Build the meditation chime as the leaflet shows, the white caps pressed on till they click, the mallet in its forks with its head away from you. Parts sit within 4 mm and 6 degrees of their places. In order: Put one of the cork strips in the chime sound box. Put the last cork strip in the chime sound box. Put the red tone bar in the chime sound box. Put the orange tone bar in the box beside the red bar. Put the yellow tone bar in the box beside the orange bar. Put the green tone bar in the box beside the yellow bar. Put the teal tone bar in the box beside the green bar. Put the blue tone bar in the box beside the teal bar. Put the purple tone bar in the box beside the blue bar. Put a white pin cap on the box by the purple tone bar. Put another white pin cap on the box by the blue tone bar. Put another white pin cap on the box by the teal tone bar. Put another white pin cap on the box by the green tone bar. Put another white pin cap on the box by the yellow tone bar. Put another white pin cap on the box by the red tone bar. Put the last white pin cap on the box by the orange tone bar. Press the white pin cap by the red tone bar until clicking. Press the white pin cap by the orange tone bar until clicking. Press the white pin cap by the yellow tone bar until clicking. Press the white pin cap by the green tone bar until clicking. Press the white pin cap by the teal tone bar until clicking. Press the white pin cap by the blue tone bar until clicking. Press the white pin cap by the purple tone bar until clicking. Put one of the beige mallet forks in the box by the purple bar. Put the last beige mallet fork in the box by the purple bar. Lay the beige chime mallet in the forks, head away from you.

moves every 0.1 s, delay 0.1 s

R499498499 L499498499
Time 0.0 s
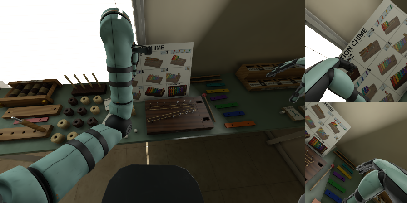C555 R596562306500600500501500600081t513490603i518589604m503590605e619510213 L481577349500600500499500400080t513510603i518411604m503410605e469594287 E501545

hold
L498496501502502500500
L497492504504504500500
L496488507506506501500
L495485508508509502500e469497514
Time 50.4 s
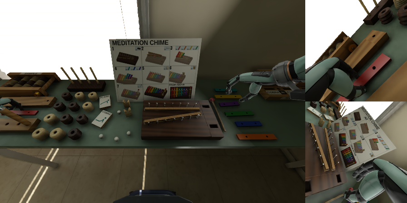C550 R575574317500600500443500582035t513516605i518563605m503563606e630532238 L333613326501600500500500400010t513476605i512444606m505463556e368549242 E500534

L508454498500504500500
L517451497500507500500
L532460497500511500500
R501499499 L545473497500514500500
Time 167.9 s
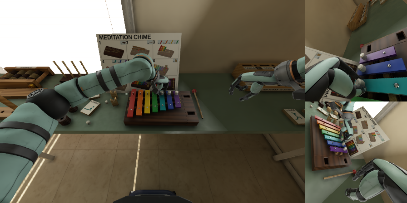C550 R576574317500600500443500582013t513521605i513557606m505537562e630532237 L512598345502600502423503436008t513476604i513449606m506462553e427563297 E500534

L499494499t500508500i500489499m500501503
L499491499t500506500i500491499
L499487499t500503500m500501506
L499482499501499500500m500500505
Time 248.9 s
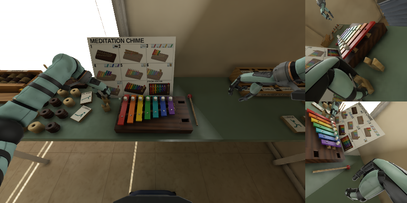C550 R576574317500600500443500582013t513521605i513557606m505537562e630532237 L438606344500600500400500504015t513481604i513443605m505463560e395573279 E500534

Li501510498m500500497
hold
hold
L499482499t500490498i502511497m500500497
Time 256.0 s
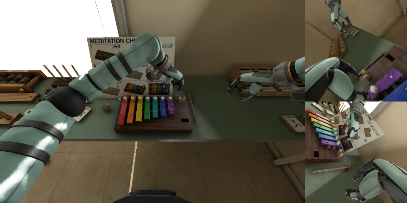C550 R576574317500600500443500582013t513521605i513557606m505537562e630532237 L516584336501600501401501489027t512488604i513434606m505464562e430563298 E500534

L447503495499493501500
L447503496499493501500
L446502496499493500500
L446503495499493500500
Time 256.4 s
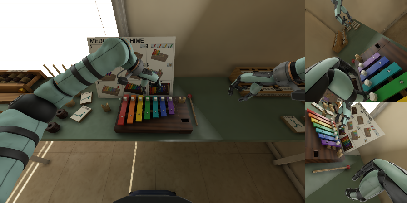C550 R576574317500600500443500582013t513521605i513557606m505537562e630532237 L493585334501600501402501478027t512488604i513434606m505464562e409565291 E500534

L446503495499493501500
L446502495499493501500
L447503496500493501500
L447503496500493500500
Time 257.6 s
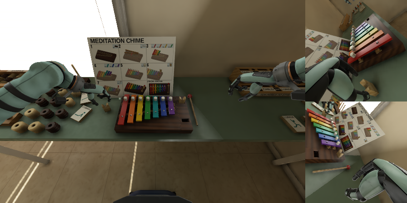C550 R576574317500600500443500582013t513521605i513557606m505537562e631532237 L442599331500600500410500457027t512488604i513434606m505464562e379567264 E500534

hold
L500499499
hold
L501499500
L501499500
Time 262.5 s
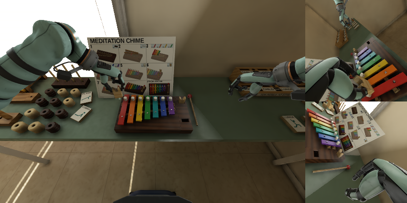C550 R576574317500600500443500582013t513521605i513557606m505537562e630532237 L471574325499600499402499480015t512481604i513443606m506463553e394556282 E500534

L553499487501508499500
L553499487501508499500
L552498487500509499500
L552498487500508499500
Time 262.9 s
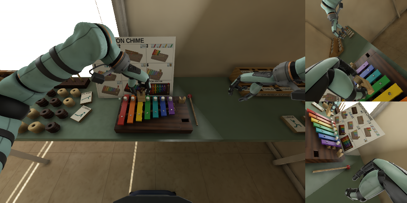C550 R576574317500600500443500582013t513521605i513557606m505537562e630532237 L495574319500600500400500494015t512481604i513443606m506463553e410556293 E500534

L553499487500508500500e546503516
L552499487
L552500487501502499500
L550505488
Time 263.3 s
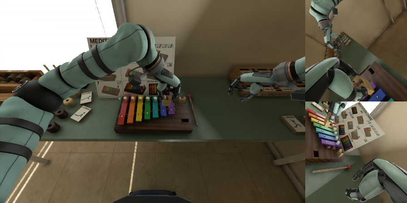C550 R576574317500600500443500582013t513521605i513557606m505537562e630532237 L519575314499600500400499502015t512481604i513443606m506463553e430555299 E500534

L547512489
L535526491
L521539494
L509538498
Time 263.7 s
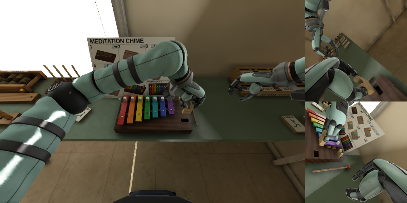C550 R576574317500600500443500582013t513521605i513557606m505537562e630533238 L536586310499600500400499502015t512481604i513443606m506463553e443561299 E500534

L501529499
L498515499
hold
hold
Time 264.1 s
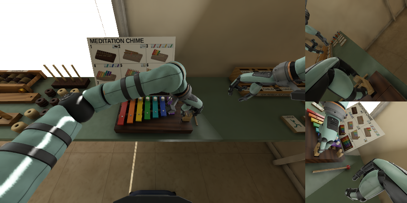C550 R576574317500600500443500582013t513521605i513557606m505537562e630532237 L536594310500600500400500502015t512481604i513443606m506463553e444567298 E500534

hold
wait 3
L498498499
Lt502490498i501511497
hold
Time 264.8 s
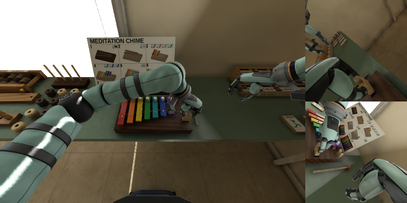C550 R576574317500600500443500582013t513521605i513557606m505537562e630533237 L536594310500600500400500502015t512481604i513443606m506463553e443567298 E500534

hold
L499500499500499499500
L498501500499498498500
L497502501499499498500
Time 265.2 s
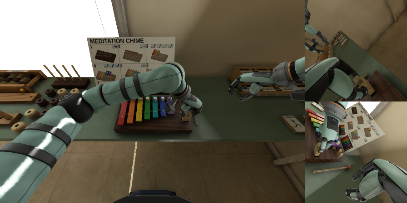C550 R576574317500600500443500582013t513521605i513557606m505537562e630533237 L536595311501600500400501500015t513481604i513444606m506463553e443568297 E500534

L498503500
L499503499
L499503498
L499503499
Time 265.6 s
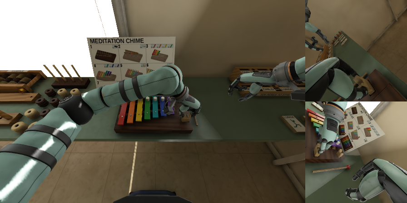C550 R576574317500600500443500582013t513521605i513557606m505537562e630532237 L536597311502600499400502500015t513481604i513444606m506463553e442569297 E500534

L499503499
L499505499
L499504499t500490498
L499503499
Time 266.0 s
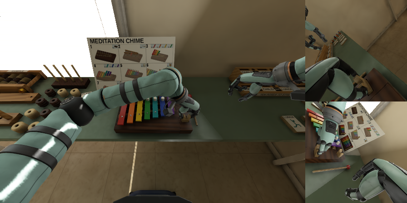C550 R576574317500600500443500582013t513521605i513557606m505537562e630533237 L536599311502600499400502500015t513481604i513444606m506463553e442571297 E500534

L499502499
L499501499
hold
hold
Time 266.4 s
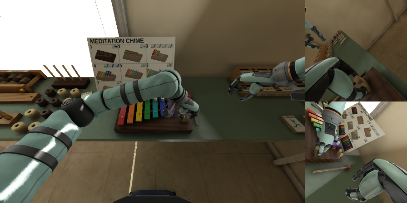C550 R576574317500600500443500582013t513521605i513557606m505537562e630533237 L536600311502600499400502500015t513481604i513444606m506463553e442572297 E500534

R495502497500499500500 L499499499500499500500t500492499i501508498
R491505495500497500500 Lt500497500i500503500
R489507494500495500500 Lt500501500i500499500
R488508494500493500500 Li500499500
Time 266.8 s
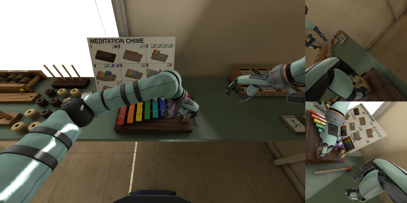C550 R573577316500600500440500580013t513521605i513557606m505537562e630534238 L536600311502600499400502499017t512482605i512442606m506463553e442572297 E500534

R489509494500491500500 L499499499500501499500t500502500i500498500
R489509494500491500500 L499498499t500503500i500498500
R488508495500491500500 L499495499t500506500i500493500m500500502
R488507495500491500500 L499491499t500504500m500501505
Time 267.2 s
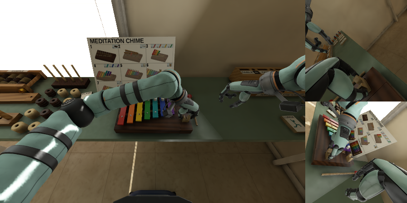C550 R568581314500600500429500571013t513521605i513557606m505537562e630537241 L536600311503600499400503500021t512485604i512439606m506463553e442572296 E500534

R488508496500491500500 L499489499t500501500i500496499m500500505
R488509497500492500500 L499488499m500500505
R488509499500492500500 L499488499m500500505
R489508502500491500500 L497487499500499500500
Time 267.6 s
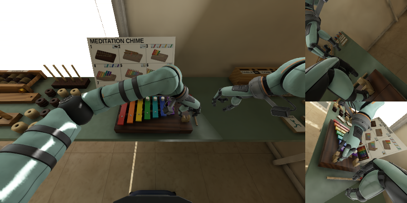C550 R562587313500600500419500559013t513521605i513557606m505537562e630543245 L536595311503600499400503500024t512486604i512435605m506463560e442569297 E500534

R489507504500491500500 L488485499m500500503
R489507506501491500500 L477483500500498500500
R490506508501491500500 L464485501500493500500e469496499
R491505509500491500500 L454488501500489501500e458498495
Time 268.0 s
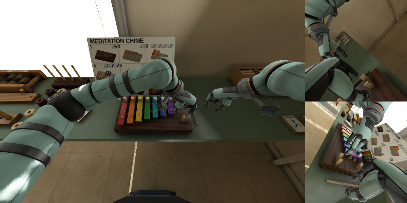C550 R559590316500600500413500549013t513521605i513557606m505537562e628550252 L526589311503600500400503494024t512486604i512435605m506463562e433566297 E500534

R492504511500492500500 L449491501500487501500
R494503512500492500500 L449492501499487501500
R495503512501491500500 L450492501499487501500
R495502513501491500500 L450491502500486501500
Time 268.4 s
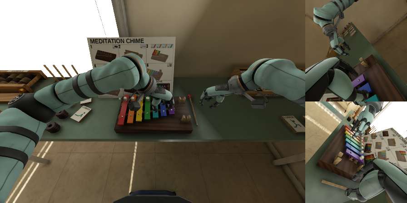C550 R556592322499600500407499536013t513521605i513557606m505537562e625556259 L504586312502600500403502474024t512486604i512435605m506463562e412563292 E500534

R496501514500492499500 L449491502500486501500
R497501514500492499500 L449491501499487500500
R496501513501491500500 L449492501499487500500
R497502513501491500500 L449492502499486501500
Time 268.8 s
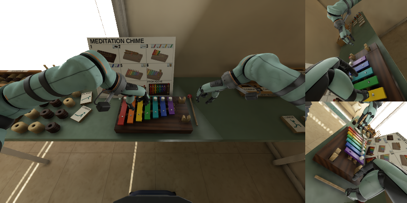C550 R555594329500600500403500523013t513521605i513557606m505537562e620560267 L482583313502600501411502455024t512486604i512435605m506463562e392558281 E500534

R497502513500492500500 L449492502499486501500e467489468
R497503513500492500500 L450491502500487501500
R497504513501491499500 L450491501500487501500
R497505512501491499500 L449492502500486501500
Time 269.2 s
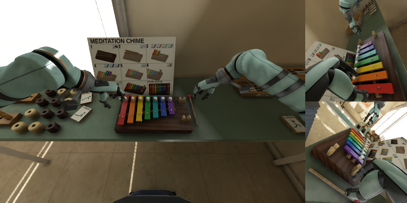C550 R554596335500600500400500510013t513521605i513557606m505537562e614563274 L460579314501600501422501437024t512486604i512435605m506463562e378551265 E500534

R498507512500493500500 L450492502499486501500
R498510511500495500500 L451491501499487501500
R499513507501497500500 L452491501500487501500
R500514502 L454492501500488501500
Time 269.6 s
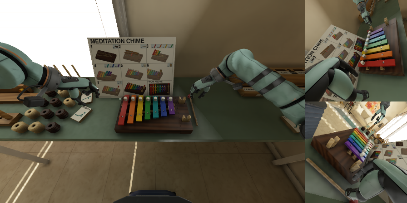C550 R553601340500600500400500501013t513521605i513557606m505537562e609566278 L438576316501600500437501423024t512486604i512435605m506463562e370540246 E500534

R500512500 L462493501500492501500
R500508499 L473494500
R500504499 L486497500500499500500
hold
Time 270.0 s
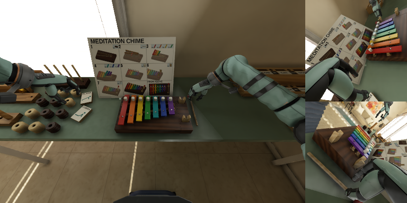C550 R553605340500600500400500501013t513521605i513557606m505537562e608569278 L425574317500600500443501418024t512486604i512435605m506463562e369532237 E500534

R501499499 L499499499
hold
hold
hold
hold
